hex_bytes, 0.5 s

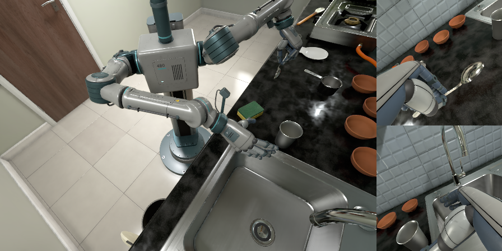R 191 484 297, 81 50 31, 35 0 -94, 93, tips 15 -10 122, 21 103 119, 4 105 123, -13 105 119, -28 101 98. L 369 499 676, -14 99 -5, -81 -9 57, 0, tips 14 -41 121, 23 -53 121, 6 -54 122, -8 -28 65, -17 -31 57. Camera 1534, -7 81 58, 100 9 0

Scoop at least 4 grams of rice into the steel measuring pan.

8028037FB80080080000080080080080080080080080080080080080080080080083F82E5FE800800800FFF800800800800800800800800800800800800800800800
